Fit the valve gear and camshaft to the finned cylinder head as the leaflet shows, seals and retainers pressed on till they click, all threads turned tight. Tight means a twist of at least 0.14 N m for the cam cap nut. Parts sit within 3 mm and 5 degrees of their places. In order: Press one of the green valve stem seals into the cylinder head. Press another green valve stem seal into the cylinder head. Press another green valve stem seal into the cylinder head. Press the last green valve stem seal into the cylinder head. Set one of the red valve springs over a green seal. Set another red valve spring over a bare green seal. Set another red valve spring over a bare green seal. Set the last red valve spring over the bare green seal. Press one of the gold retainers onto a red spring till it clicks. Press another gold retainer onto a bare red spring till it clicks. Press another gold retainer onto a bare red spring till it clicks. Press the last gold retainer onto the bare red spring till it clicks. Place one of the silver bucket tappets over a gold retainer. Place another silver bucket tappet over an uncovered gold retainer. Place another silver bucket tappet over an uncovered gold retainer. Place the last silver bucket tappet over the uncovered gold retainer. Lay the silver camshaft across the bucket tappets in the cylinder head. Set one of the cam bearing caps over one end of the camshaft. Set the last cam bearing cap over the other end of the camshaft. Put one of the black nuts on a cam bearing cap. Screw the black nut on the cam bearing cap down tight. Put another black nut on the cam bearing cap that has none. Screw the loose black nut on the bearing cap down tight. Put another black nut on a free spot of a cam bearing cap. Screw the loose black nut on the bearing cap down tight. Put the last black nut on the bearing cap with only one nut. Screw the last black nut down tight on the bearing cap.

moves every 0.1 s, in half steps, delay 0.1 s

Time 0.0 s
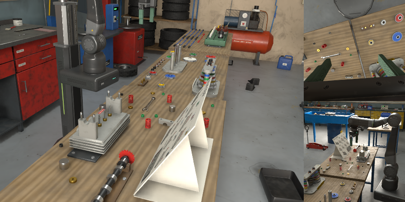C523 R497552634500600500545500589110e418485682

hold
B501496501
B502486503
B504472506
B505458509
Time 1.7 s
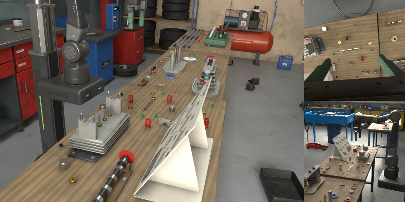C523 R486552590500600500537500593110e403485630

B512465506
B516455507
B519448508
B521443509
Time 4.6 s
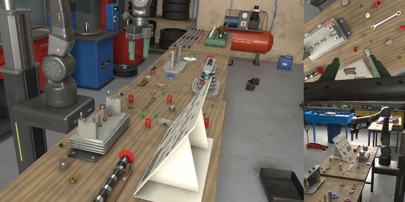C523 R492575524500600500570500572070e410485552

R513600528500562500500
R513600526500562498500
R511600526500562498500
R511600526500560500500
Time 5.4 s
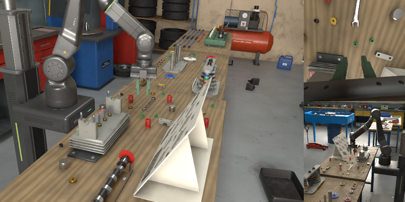C523 R498618536500600500599500489032e438491553

R502558508500520500500
R500542504
R498522500
R498506500502500498500
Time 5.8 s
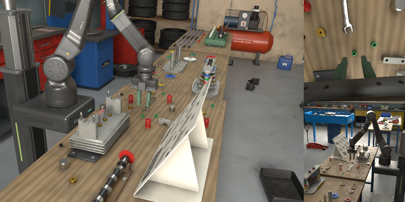C523 R499632538499600499596501472032e450496554

hold
hold
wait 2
R496498500
hold
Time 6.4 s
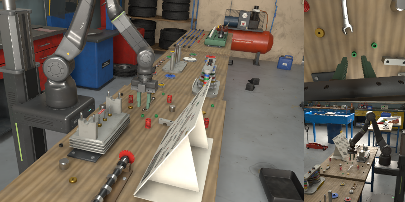C523 R499633538500600500596500472032e450497554

hold
hold
R498516498
R498534496
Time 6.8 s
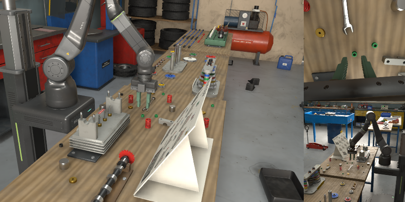C523 R499633538500600500596500472032e450497554

R498540496
R498536498
R498530500498500500500
R498526500
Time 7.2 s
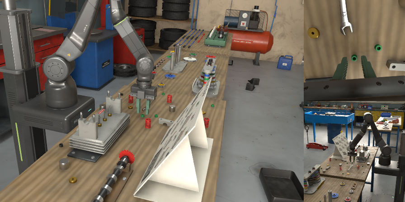C523 R498642537500600500596500472032e458501553

R498514500
hold
hold
R498500500500500500468
R498500500
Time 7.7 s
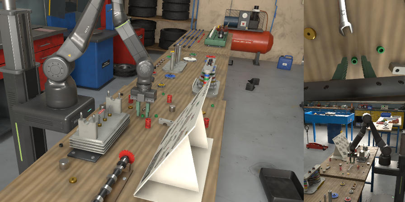C523 R498644537500600499596500472032e460502554

hold
hold
hold
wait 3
R498480500
